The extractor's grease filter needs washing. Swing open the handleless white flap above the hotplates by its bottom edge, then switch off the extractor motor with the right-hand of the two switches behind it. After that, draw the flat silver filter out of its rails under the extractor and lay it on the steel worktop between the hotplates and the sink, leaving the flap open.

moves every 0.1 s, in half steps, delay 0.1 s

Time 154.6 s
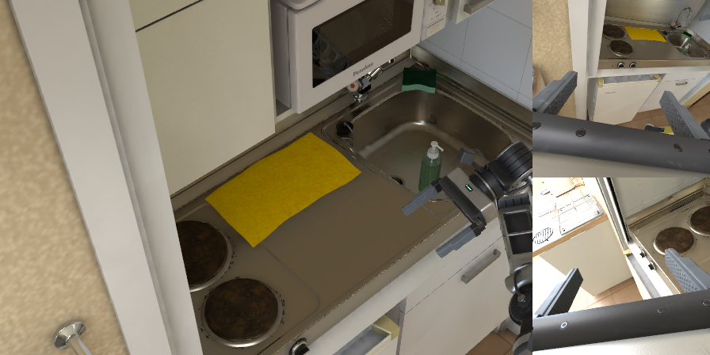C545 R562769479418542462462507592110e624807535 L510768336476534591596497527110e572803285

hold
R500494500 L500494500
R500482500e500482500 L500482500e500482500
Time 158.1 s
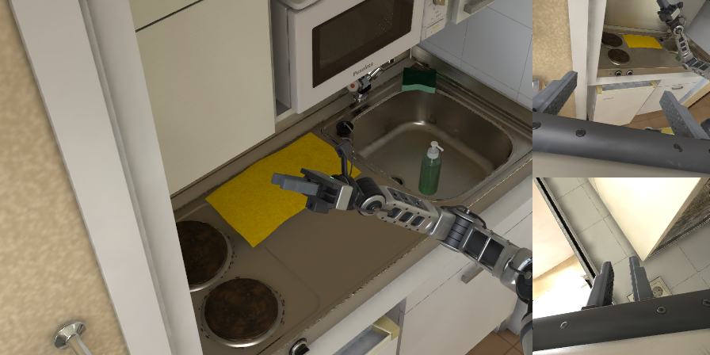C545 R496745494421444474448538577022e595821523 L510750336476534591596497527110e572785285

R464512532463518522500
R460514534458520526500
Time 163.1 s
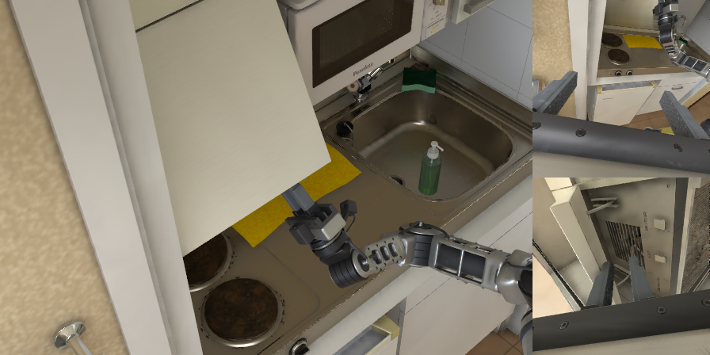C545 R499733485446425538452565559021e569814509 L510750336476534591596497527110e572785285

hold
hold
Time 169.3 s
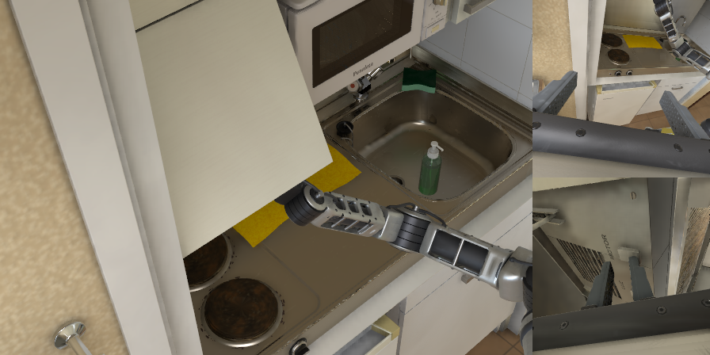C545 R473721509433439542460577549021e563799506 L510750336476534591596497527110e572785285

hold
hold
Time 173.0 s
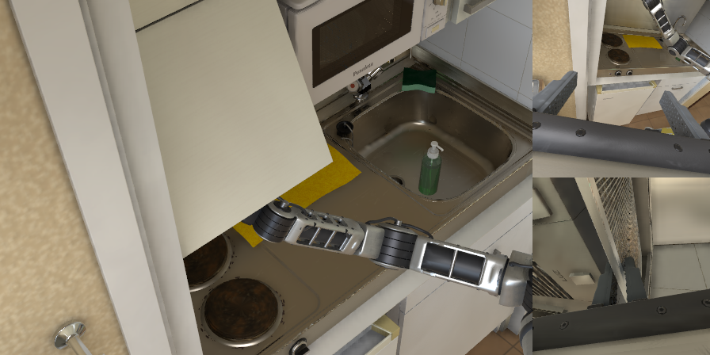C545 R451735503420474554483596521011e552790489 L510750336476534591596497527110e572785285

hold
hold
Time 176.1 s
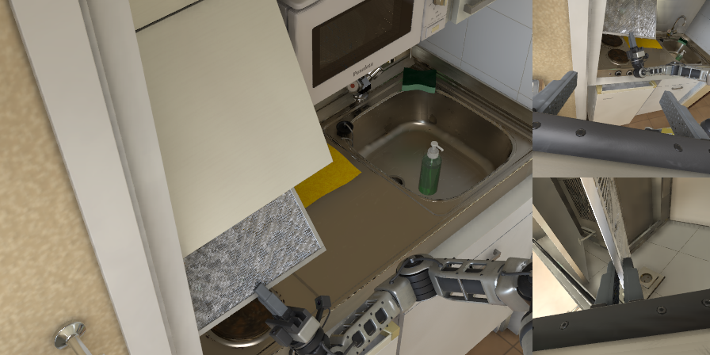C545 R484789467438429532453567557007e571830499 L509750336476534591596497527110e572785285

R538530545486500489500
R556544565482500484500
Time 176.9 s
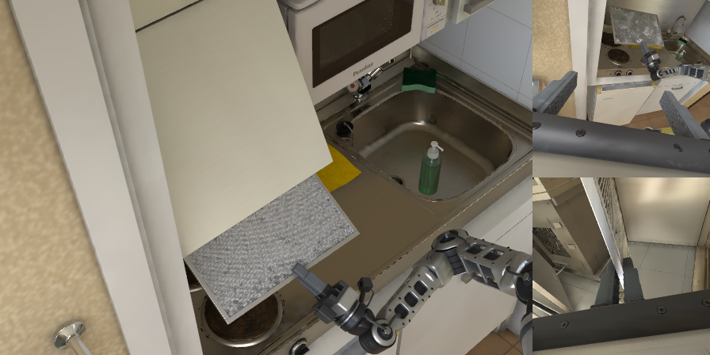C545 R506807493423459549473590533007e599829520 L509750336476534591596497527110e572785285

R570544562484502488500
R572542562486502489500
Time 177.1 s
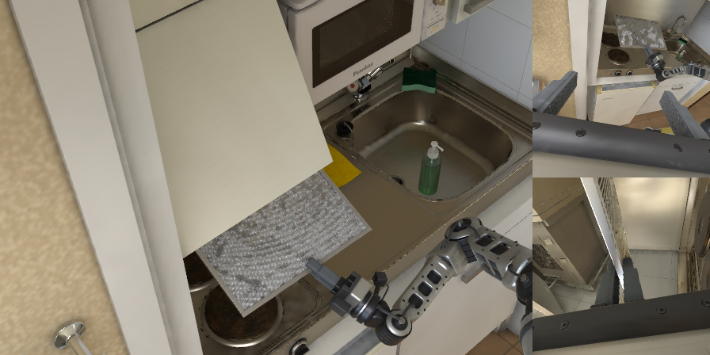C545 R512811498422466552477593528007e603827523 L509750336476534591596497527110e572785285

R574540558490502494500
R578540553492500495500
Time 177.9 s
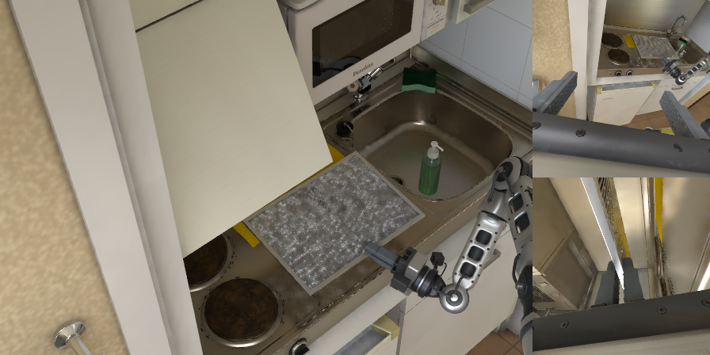C545 R546830521419485557491599512007e626793534 L510750336476534591596497527110e572785285

R574562494491500492500
R554562484493502493500
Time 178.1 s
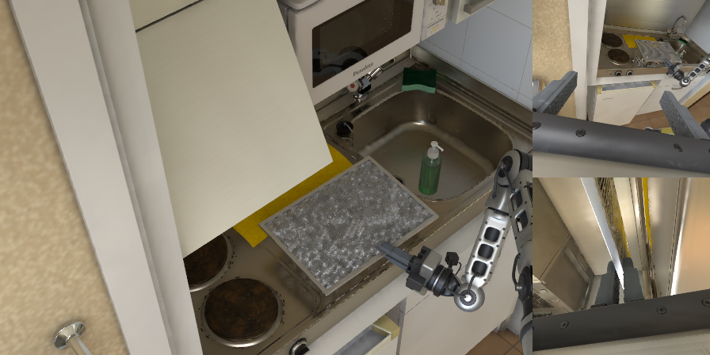C545 R555835523418490557494600508007e626789534 L509750336476534591596497527110e572785285

R525554490493502496500
R507536497497500498500
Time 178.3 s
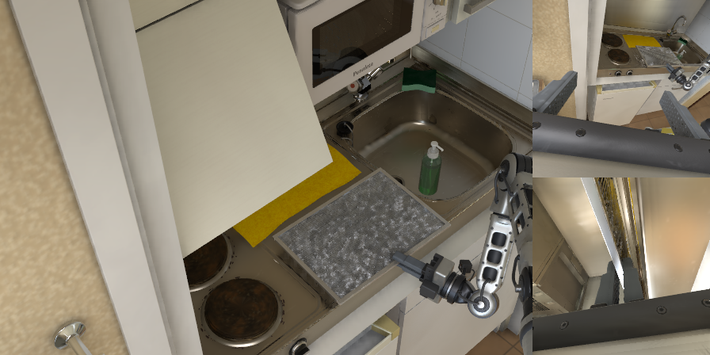C545 R562844521419496558498600503007e627794534 L510750336476534591596497527110e572785285

R500516500
hold
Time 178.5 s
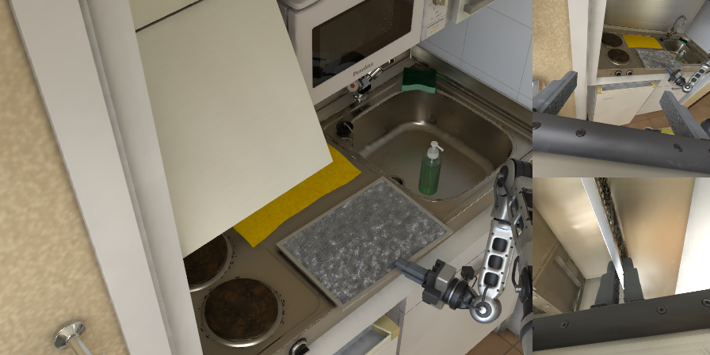C545 R562847521419498558498600502007e627796534 L509750336476534591596497527110e572785285

hold
hold
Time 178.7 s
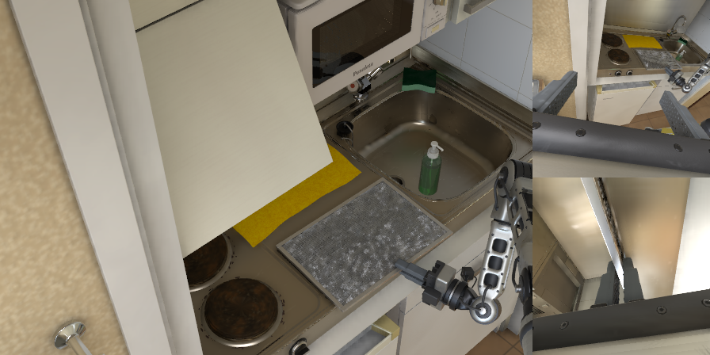C545 R562847521419497558498600502007e627796534 L510750336476534591596497527110e572785285

R500500500500500500525
hold
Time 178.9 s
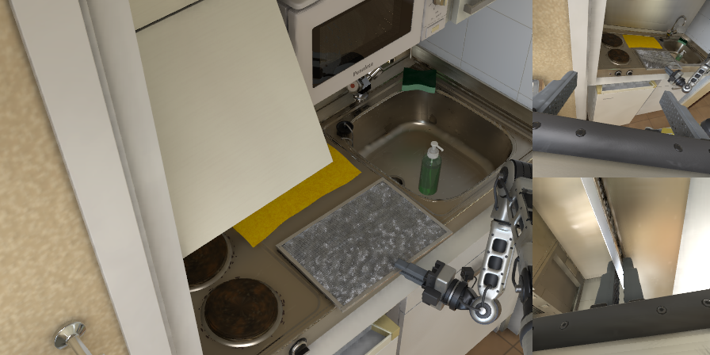C545 R562847521419498558499600502022e627796534 L510750336476534591596497527110e572785285

hold
hold
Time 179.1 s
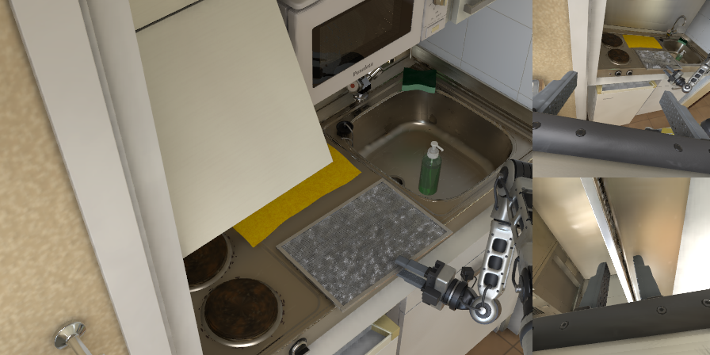C545 R562847521419497558498600502032e627795534 L510750336476534591596497527110e572785285

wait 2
R532496480505496503500
R561492467507494507500
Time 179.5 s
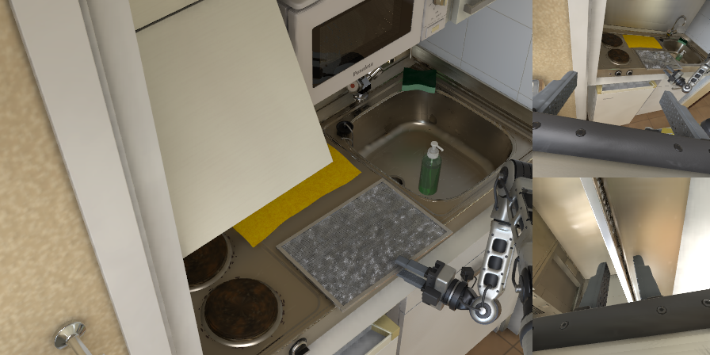C545 R562847521419497558498600502032e627796534 L510750336476534591596497527110e572785285

R557476484509498508500
R539464510509504508500
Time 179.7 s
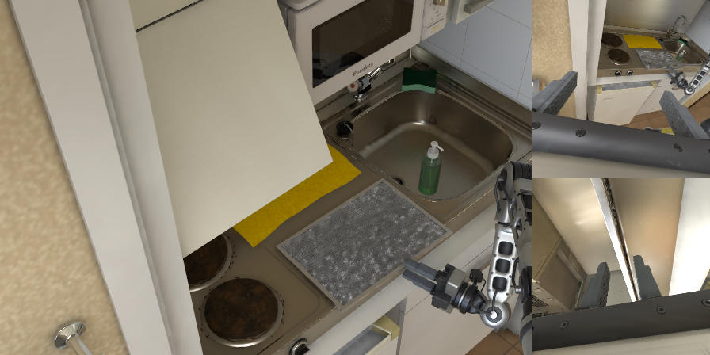C545 R570846517417493556495600506032e628796534 L510750336476534591596497527110e572785285

R510472525504508505500
R485490531497512498500
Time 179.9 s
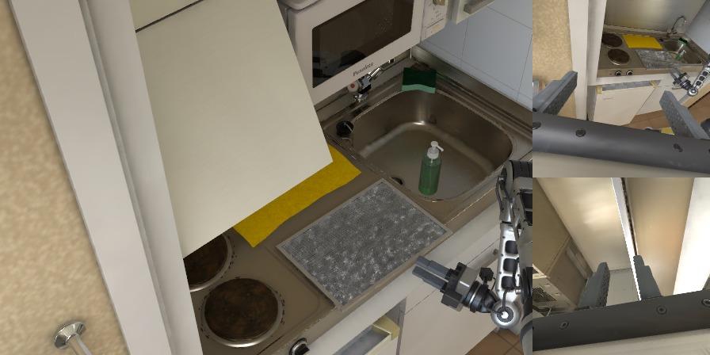C545 R573842518418490557493599509032e628794534 L510750336476534591596497527110e572785285

R476498530495510497500
R479498527497506498500
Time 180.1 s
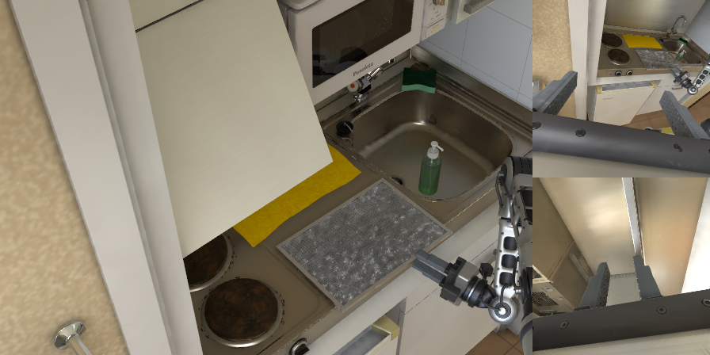C545 R572841522421491560494600508032e627792534 L510750336476534591596497527110e572785285

R480500525497506498500
R481500523497506498500
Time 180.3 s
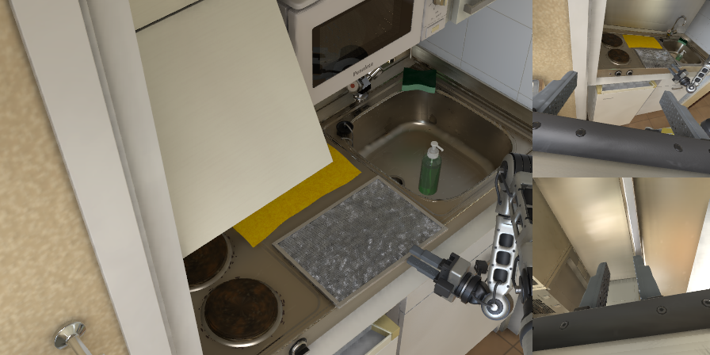C545 R569841525422493563496600506032e627789534 L510750336476534591596497527110e572785285

R488500516
R494500506498500499500
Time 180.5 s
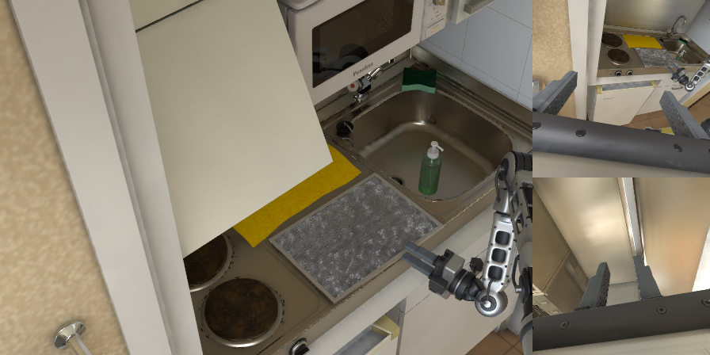C545 R567841527423494564496600505032e627789534 L510750336476534591596497527110e572785285

hold
hold
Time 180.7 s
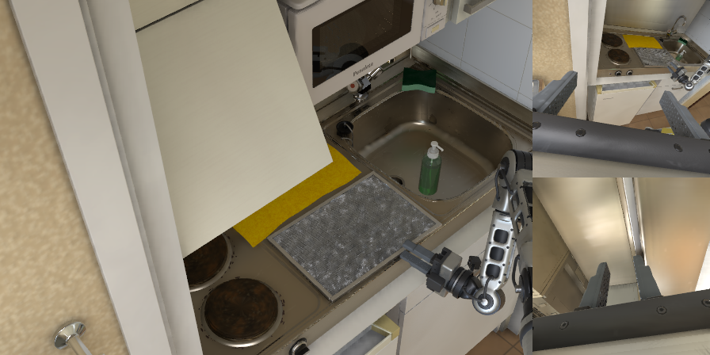C545 R567841528424494564497600505032e626788534 L510750336476534591596497527110e572785285

R514482478508488505500
R528464456520476510500
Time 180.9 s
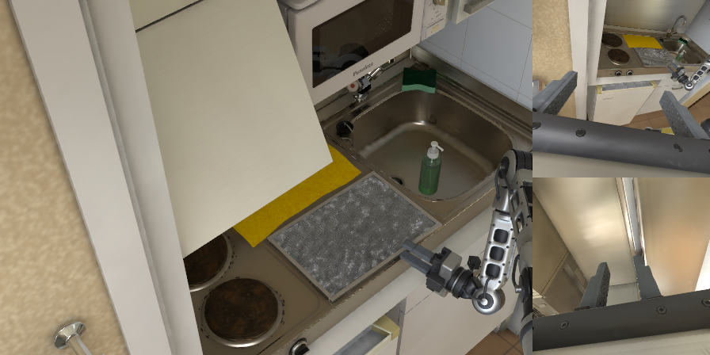C545 R567840527423493563496600505032e626787534 L509750336476534591596497527110e572785285

R532458449524472510500
R532458449523472512500
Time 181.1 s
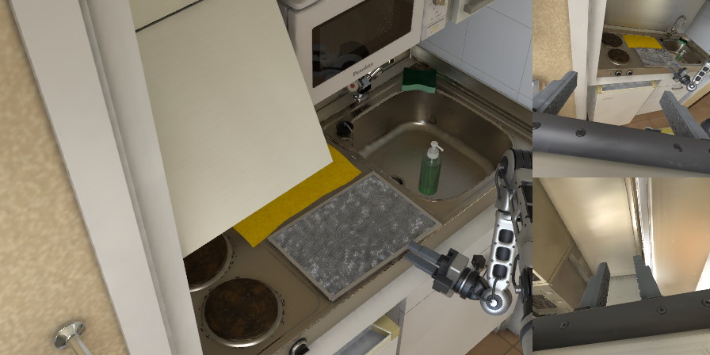C545 R570837523418487556492599511032e626787534 L510750336476534591596497527110e572785285

R532460449521470511500
R530462452520472510500
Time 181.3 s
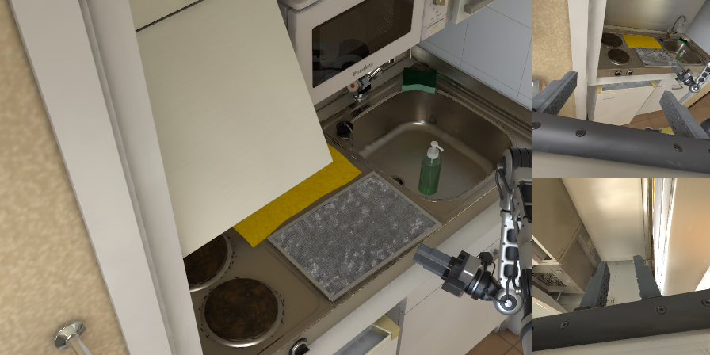C545 R573832518414479546487597519032e626785534 L509750336476534591596497527110e572785285

R519476469514484508500
hold
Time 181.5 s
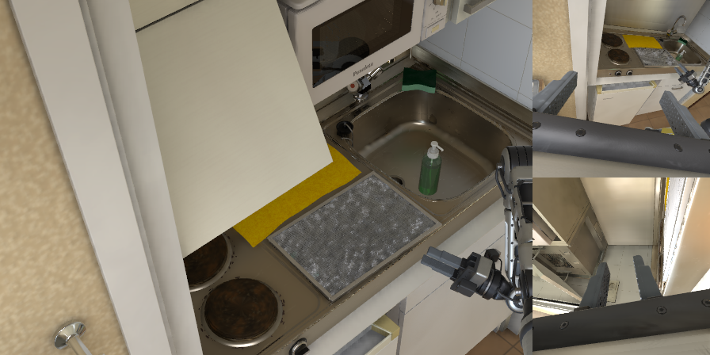C545 R577828512410473535481595524032e626783534 L510750336476534591596497527110e572785285

hold
R499500502500500500500
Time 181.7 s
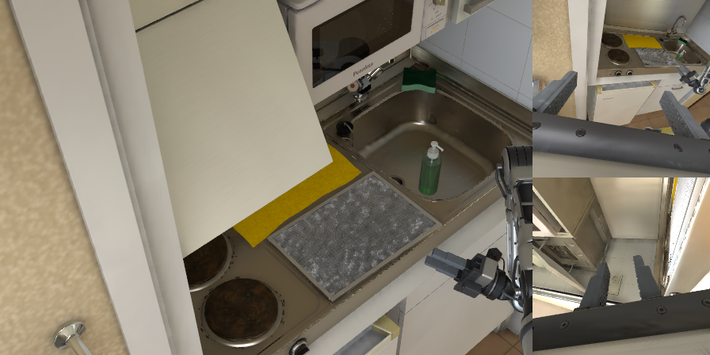C545 R577827511410471532479594526032e626784534 L510750336476534591596497527110e572785285

hold
hold
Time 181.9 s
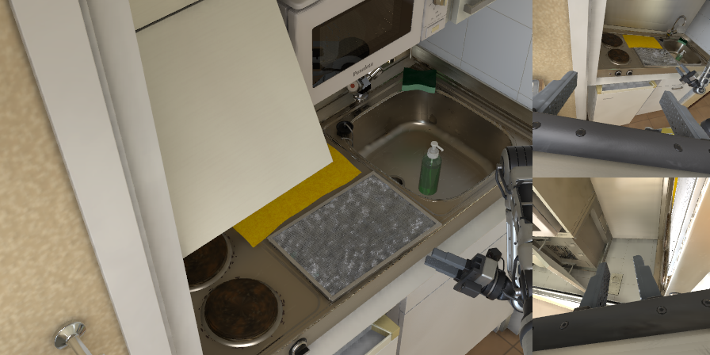C545 R577827511410471532479594526032e626784534 L510750336476534591596497527110e572785285

hold
hold
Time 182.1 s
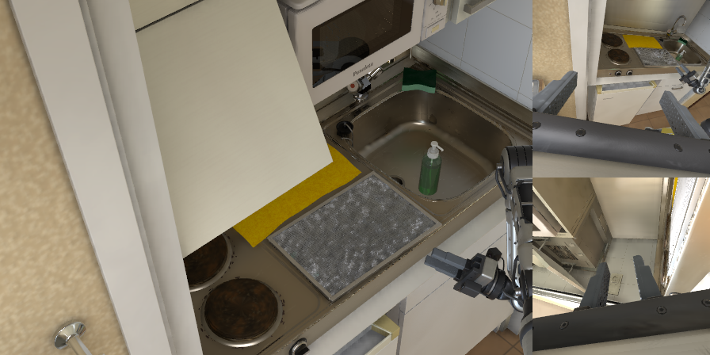C545 R577827511410471532479594526032e626784534 L510750336476534591596497527110e572785285

hold
hold
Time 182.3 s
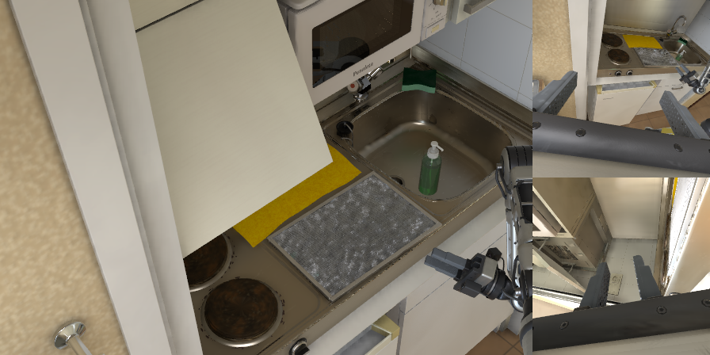C545 R577827511410471532479594526032e626784534 L510750336476534591596497527110e572785285

hold
hold
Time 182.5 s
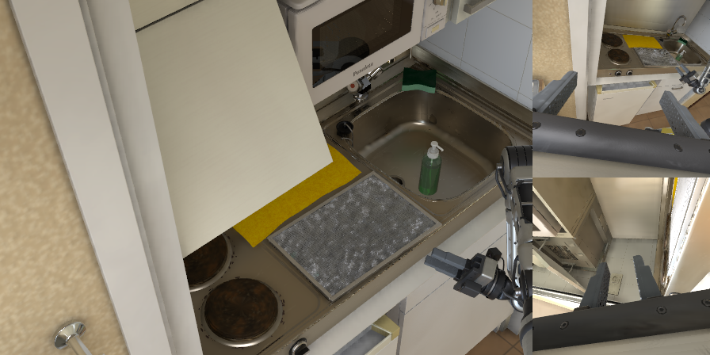C545 R577827511410471532479594526032e626784534 L510750336476534591596497527110e572785285

hold
hold
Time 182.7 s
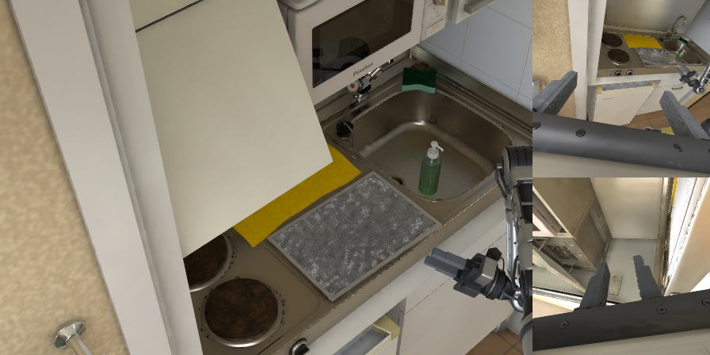C545 R577827511410471532479594526032e626784534 L510750336476534591596497527110e572785285

done
